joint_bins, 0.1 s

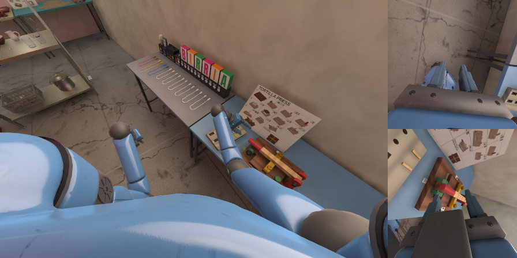R joints -19 27 72 -56 -113 -10, 563 -226 205, -3 -81 -58, 22 -57 79, 60. L joints 30 -5 131 0 -112 -161, 376 382 197, 21 11 -97, 73 -67 8, 34. Torso joints 808. Base. Camera 99 11 870, 53 8 -84, 16 -99 0

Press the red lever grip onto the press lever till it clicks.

done
